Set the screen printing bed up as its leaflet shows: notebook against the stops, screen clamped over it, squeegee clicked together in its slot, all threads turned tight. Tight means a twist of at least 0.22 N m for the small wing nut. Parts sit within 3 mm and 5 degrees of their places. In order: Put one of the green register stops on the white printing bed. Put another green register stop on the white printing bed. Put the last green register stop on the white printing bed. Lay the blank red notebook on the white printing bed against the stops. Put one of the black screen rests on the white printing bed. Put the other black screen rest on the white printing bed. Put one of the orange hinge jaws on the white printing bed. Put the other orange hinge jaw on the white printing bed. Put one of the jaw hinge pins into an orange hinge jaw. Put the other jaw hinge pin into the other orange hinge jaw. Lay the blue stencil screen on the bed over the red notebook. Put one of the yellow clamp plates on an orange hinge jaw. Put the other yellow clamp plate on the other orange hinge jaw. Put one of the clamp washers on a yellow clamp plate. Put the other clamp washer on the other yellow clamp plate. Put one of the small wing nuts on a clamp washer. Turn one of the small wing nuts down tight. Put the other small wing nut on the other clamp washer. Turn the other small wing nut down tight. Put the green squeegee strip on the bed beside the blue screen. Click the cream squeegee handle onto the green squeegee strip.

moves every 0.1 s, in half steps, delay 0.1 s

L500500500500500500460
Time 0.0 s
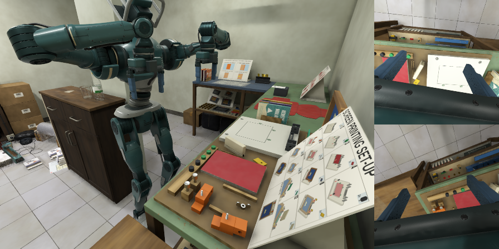C525 R464543407499600500568500573110e394500378 L523541459500600500568500574110e551495528

R484500487500504500500 L497514483498502500460
R460502464500510500500 L493534458496506497460
R434506439500516500500 L490556431497510495460
R415506421500524498500 L488570412493514493460
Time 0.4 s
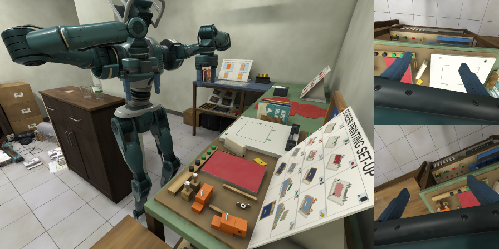C525 R458544402499600500571501570110e389501379 L522545453501600498570501572087e550496525

R410506416500528498500 L487578404491516492460
R408506416500528500500 L487580404489518492461
R406506414500528500500 L488582400489518492500
R406506414500528500500 L486580400487518492500
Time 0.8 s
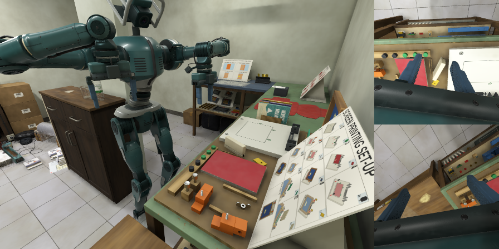C525 R439545384500600500584499554110e367507384 L519562433506600492578500563051e547504508

R416506424500524500500 L486578400487518492500
R428504436500520502500 L486578400487518492500
R453504457500512502500 L486580400489518494500
R481502480 L487582402489518494500
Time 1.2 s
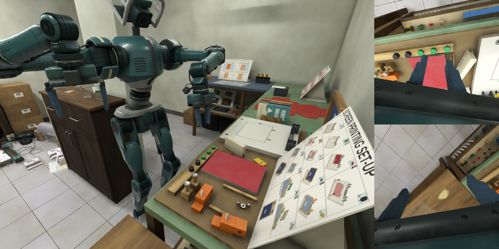C525 R422546368500600501592499539110e353511392 L516580412510598484586500552034e538513492

R497500495 L491578417489514496500
L497572438491510496500
L501550464494506497500
L501520484
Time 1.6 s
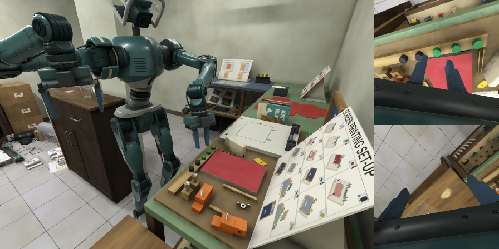C525 R421546367500600501592500539110e352512393 L515594397511597478590500544034e526524480

hold
L500500500498500500500
hold
hold
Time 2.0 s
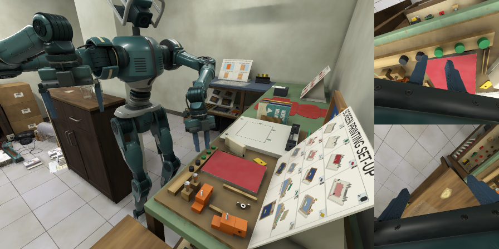C525 R421546367500600501592500539110e352512393 L515597395511597476590500543034e524526479

L504514499
L507536497
L507544495
L507538493
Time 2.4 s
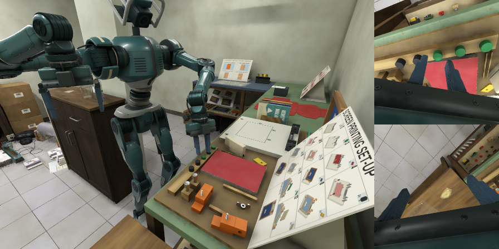C525 R421546367500600501592500539110e352512393 L515601395511597476590500543034e523528479

L505522495
L500510498
hold
L500500500500500500466
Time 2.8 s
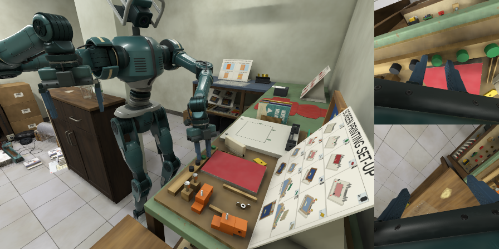C525 R421546367500600501592500539110e352512393 L516606394512597476590500543034e521531478

hold
hold
hold
hold
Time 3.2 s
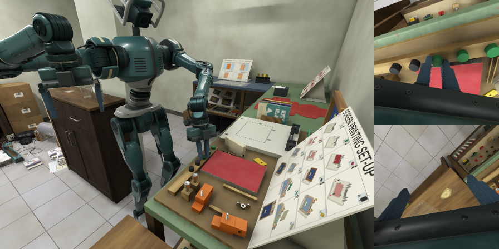C525 R421546367500600501592500539110e352512393 L516606394512597476590500543019e521531478

hold
L500482500
L504460503
L521430520500496500500
L542416538500490500500
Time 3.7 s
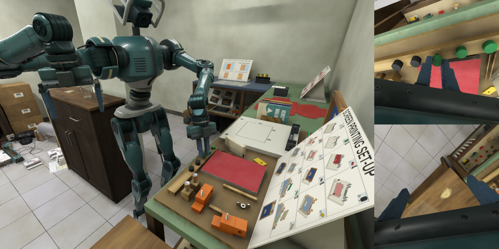C525 R421546367500600501592500539110e352512393 L517602394512596476590500543018e522529479

L568430561500488500500
L586458577502486500500
L596480585502484500500
L596492587502484500500
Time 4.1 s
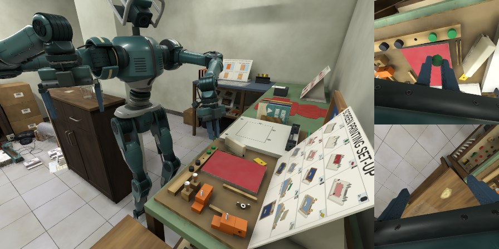C525 R421546367500600501592500539110e352512393 L530588406514596477586499550018e537520491

L598498587500484500500
L598500585500484500500
L596500585502484500500
L596500585502484502500
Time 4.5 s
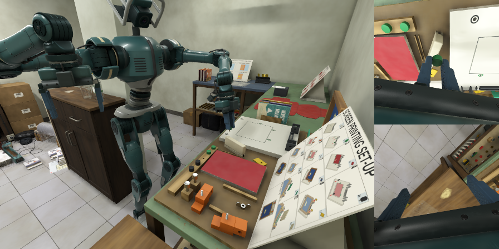C525 R421546367500600501592500539110e352512393 L550587425517596479580500560018e548518510

L596500585500484500500
L596500585500484500500e517492576
L596500585500484500500e512492569
L598500585500484500500e509494565
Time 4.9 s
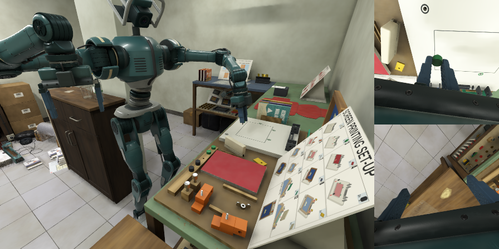C525 R421546367500600501592500539110e352512393 L571587444518596481572500569018e553517527

Re500500500 L596502585500484500500
L595502582500484500500
L597510583500486500500
R500502500 L591528580500488500500
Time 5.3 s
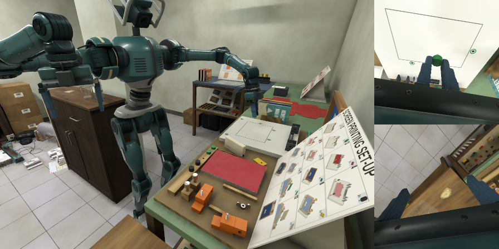C525 R421546367500600501592500539110e352512393 L592587462520597483563500577018e554515539

L567546559500490498500
L540556536500492498500
L518538513
hold
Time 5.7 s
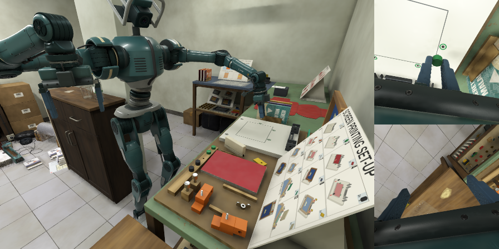C525 R421546367500600501592500539110e352512393 L606596476522597485557500582018e553520543

hold
L498500500
L500504500
L499514504497500493500
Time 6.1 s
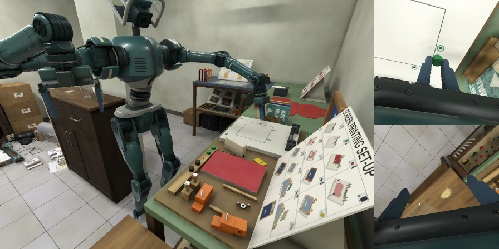C525 R421546367500600501592500539110e352512393 L607597476522596485557500582018e553521542

L499526508494500489500
L498526510494500491500
L499522504
L500520500
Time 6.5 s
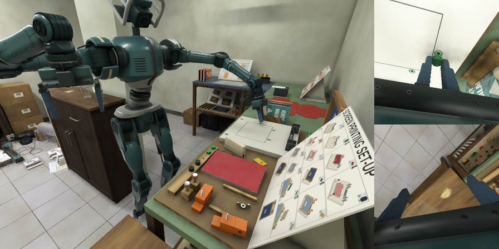C525 R421546367500600501592500539110e352512393 L607601477527595482557499582018e553523546

L500522498
L500514498
L500504500
hold
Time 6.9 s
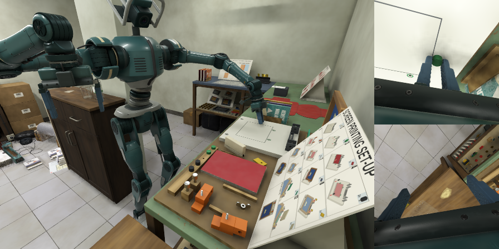C525 R421546367500600501592500539110e352512393 L606605477528594482557499582018e553524545

hold
L500504500500500500511
hold
hold
hold
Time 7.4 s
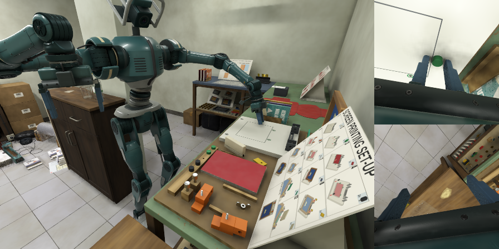C525 R421546367500600501592500539110e352512393 L606605477528594482557499582029e553524545

L497488504
L493462507
L491424506
L493388503
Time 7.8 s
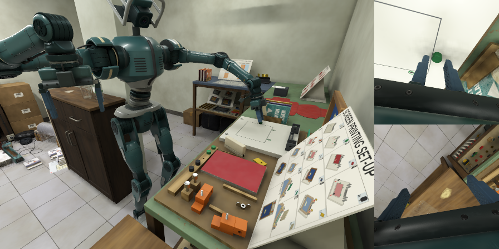C525 R421546367500600501592500539110e352512393 L605600478528594482557499582029e553522547

L498378500
L500392498
L502428498
L500466498
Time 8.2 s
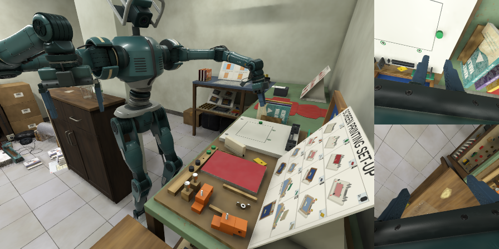C525 R421546367500600501592500539110e352512393 L605576478528594482557499582029e553514552

hold
hold
hold
B504501502
B514503507
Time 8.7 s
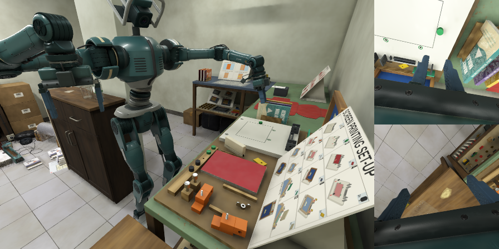C525 R421546367500600501592500539110e352512393 L605574478528594482557499582029e553512552

B529506513
B543509519
B553512524
B556513526
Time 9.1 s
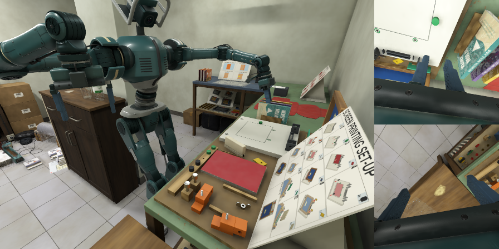C525 R431546363501600500591499541110e366512385 L612573479529594482555499584029e561512551

B556512525
B549511522
B539509518
B525506512
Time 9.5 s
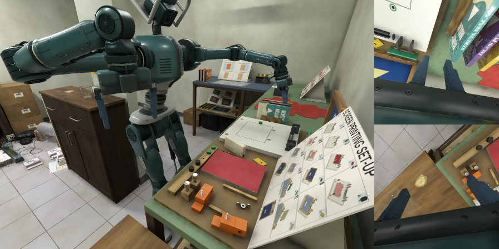C525 R467546350500600501587500549110e396512369 L638574481529594485548499588029e578512549

B510502505
hold
hold
hold
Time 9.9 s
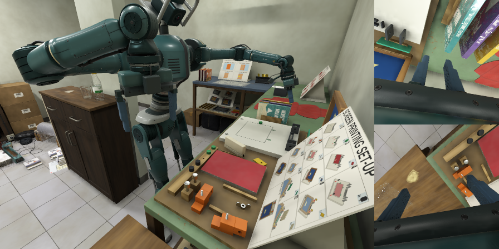C525 R476546348500600501586500551110e405512364 L645574482530594486546499589029e583513549

hold
hold
hold
L470504484502500502505
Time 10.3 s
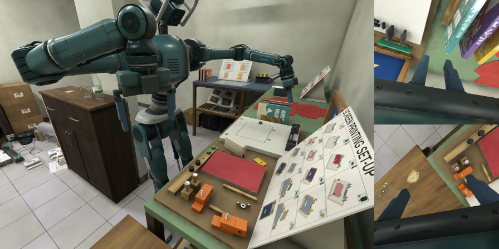C525 R476546348500600501586500551110e404512365 L644574482530594486546499589029e583513549

L439512465501502504500
L416516450503502505500
L399518443505502507500
L393518440505504507500
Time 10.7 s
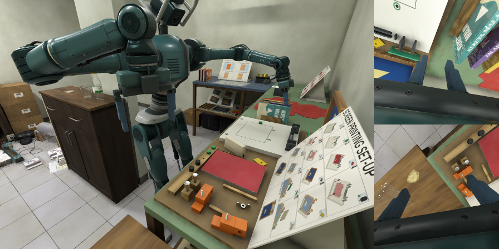C525 R476546348500600501586500551110e405512365 L633576475528595486547499588034e583513548

L393520438505504507500
L393520440504504509500
L391520439504504509500e512502445
L391518437504504509500e510500437
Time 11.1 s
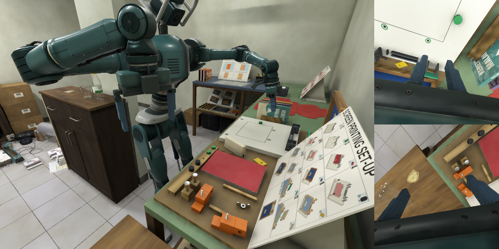C525 R476546348500600501586500551110e405512365 L611580462522597489549499587034e585514541

L393518440506504509500e507502430
L391518439506504509500
L393518442504504509500
L391518441504504509500
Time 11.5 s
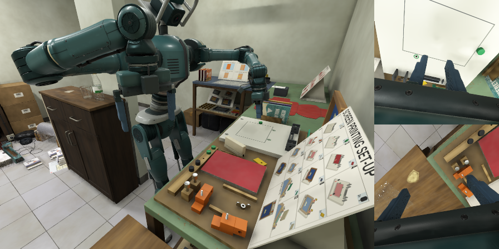C525 R476546348500600501586500551110e405512365 L587584448516598492551498586034e586514526

L393518442504504509500
L391520439504504509500
L393520440505504507500
L391518439505504507500
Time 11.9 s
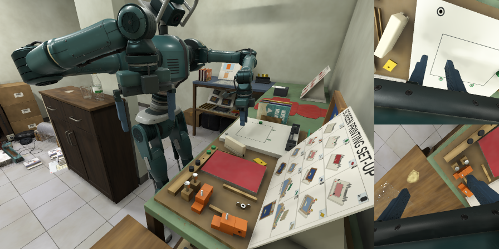C525 R476546348500600501586500551110e405512365 L564588435509599495554499584034e584518507

L393518442505504507500
L395518442505502507500
L398522445505502507500
L419534455503502507500
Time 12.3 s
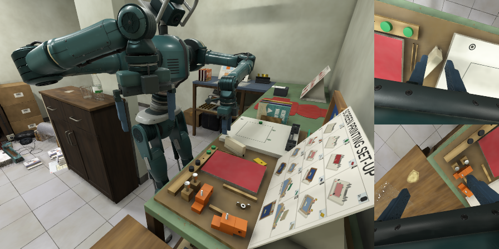C525 R476546348500600501586500551110e405512365 L541592422504600499556498583034e575523486

L447542470501502504500
L474530485
hold
hold
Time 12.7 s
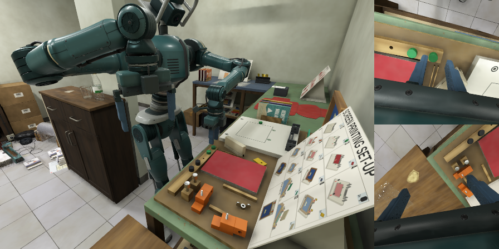C525 R476546348500600501586500551110e405512365 L528599415501600501557498582034e566528476

hold
L501518494498500502500
L502534488
L502538490
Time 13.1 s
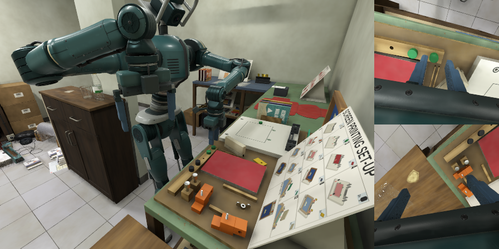C525 R476546348500600501586500551110e405512365 L528600414501600500557499582034e566529476

L501528494498500500500
L500514500
hold
L500500500
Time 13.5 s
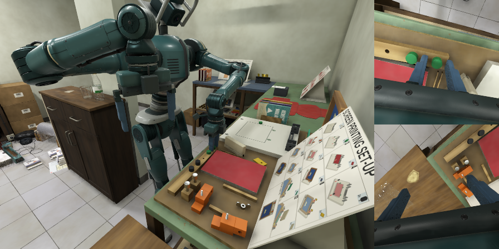C525 R476546348500600501586500551110e405512365 L528607413501600500557500582034e565532476

L500500500500500500466
hold
L500500500
hold
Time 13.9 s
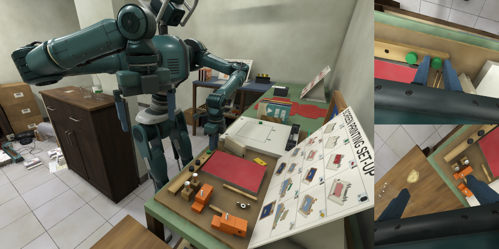C525 R476546348500600501586500551110e405512365 L528607413501600500557500582021e565532476

hold
hold
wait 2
L500482500
L504460503
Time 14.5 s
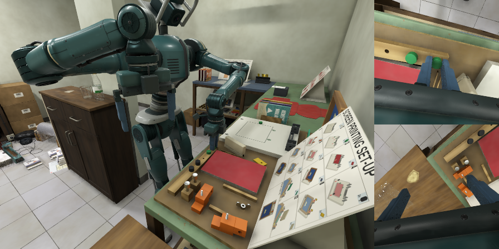C525 R476546348500600501586500551110e405512365 L528606413501600500557500582018e565532476

L526430513
L554416526
L584430540
L605456548
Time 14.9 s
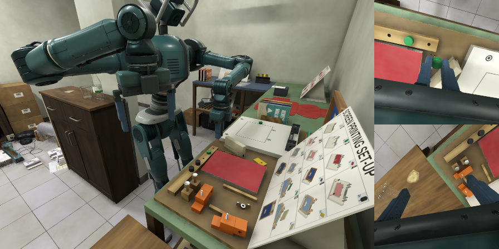C525 R476546348500600501586500551110e405512365 L536591417501600499557501582018e570525480

L615480551
L618494554
L618500554
L618500554500500500500
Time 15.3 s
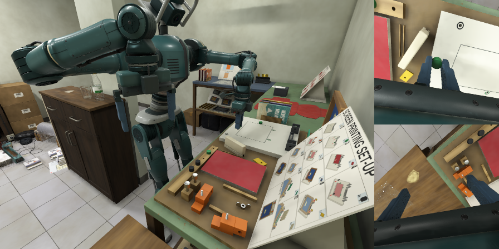C525 R476546348500600501586500551110e405512365 L561588429500600499557500582018e581520498

L617498552
L621500553
L620500554
L620504554500500500500
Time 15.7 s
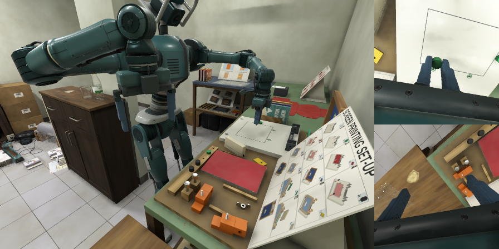C525 R476546348500600501586500551110e405512365 L587587441500600499557500582018e585519513

L617512552
L611524549
L583544535
L549558521
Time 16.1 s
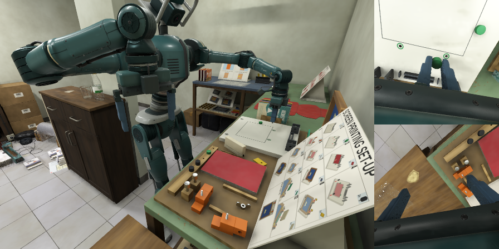C525 R476546348500600501586500551110e405512365 L611591452500600500557500582018e586521521

L521540508
hold
L498500498
hold
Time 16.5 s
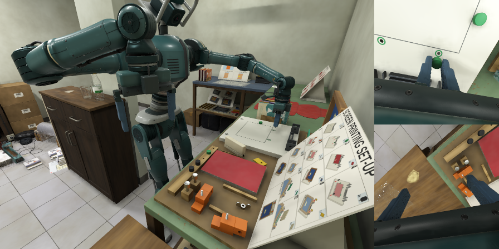C525 R476546348500600501586500551110e405512365 L615598454500600500557500582018e585524521

hold
hold
Le500492500
L498500500
hold
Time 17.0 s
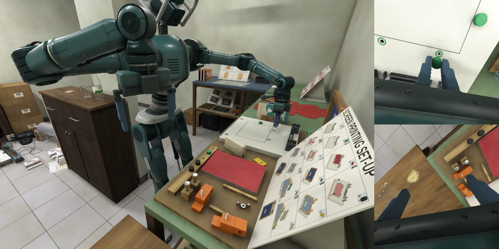C525 R476546348500600501586500551110e405512365 L615598454500600500557500582018e585524520

hold
hold
L499514506
L500526510
L501528508
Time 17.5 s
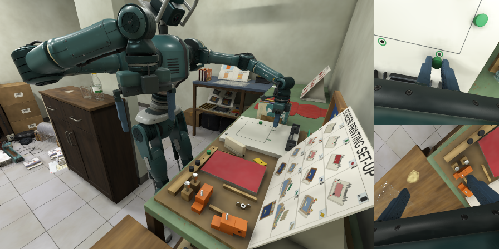C525 R476546348500600501586500551110e405512365 L615599454500600500557500582018e585524521

L501520504
L500518500
L500518500
L500514500
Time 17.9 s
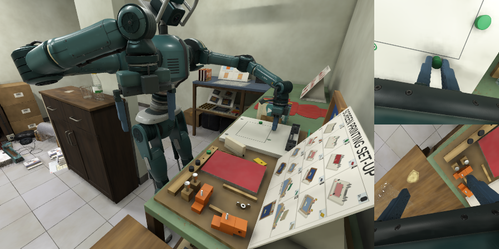C525 R476546348500600501586500551110e405512365 L615604456500600500557500582018e585526521

hold
hold
hold
L500502500500500500511
hold
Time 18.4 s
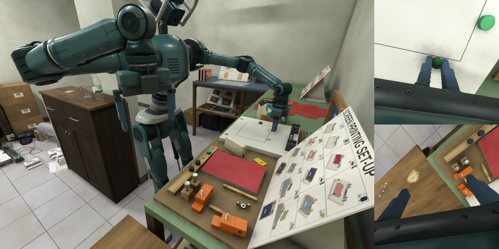C525 R476546348500600501586500551110e404512365 L615606455500600500557500582018e585527520

hold
hold
L502494502
L500468502
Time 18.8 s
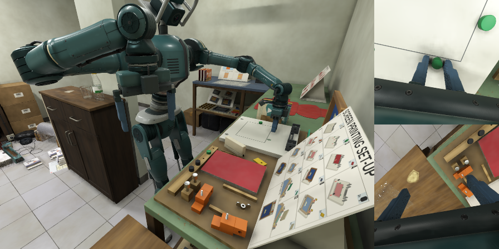C525 R476546348500600501586500551110e404512365 L614606455500600500557500582029e585527520

L493438495500500500505
L460436474
L425454454
L399476439
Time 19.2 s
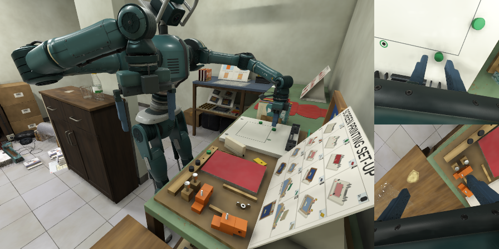C525 R476546348500600501586500551110e405512365 L611596454501600500557500582034e586523522

L390494433502500500500
L385500430
L382502432
L382502434
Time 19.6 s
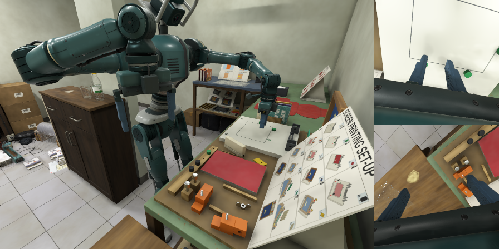C525 R476546348500600501586500551110e405512365 L589593439501600500557499582034e585522512

L383502438500500500500
L383502440
L381502442e465502423
L378502443
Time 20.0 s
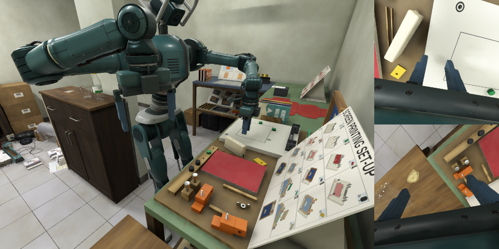C525 R476546348500600501586500551110e405512365 L567593426501600500557499582034e580523496

L378500445
L376502447
L383506450500500500500
L404522458
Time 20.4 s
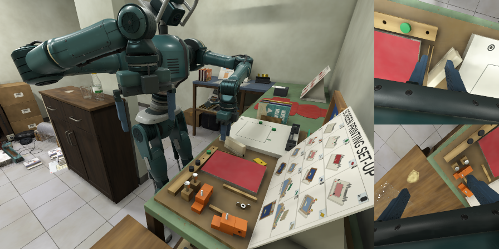C525 R476546348500600501586500551110e405512365 L537593412501600500557499582034e569525479

L434536472
L466528486
hold
hold
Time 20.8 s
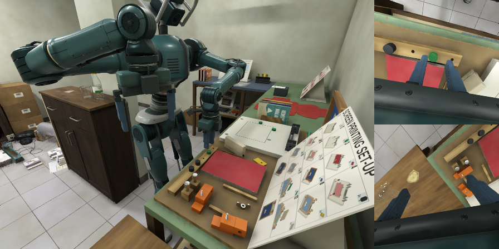C525 R476546348500600501586500551110e405512365 L522599406501600501557499582034e559528468

hold
hold
hold
L501518494
L502536488
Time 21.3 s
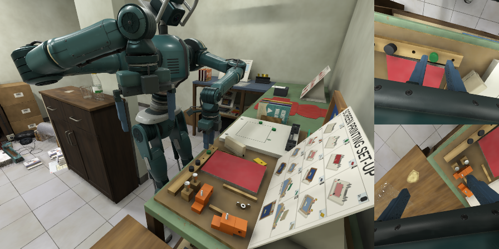C525 R476546348500600501586500551110e405512365 L522599406501600500557500582034e559528469

L500540490
L499530494498500502500
L500516498
hold
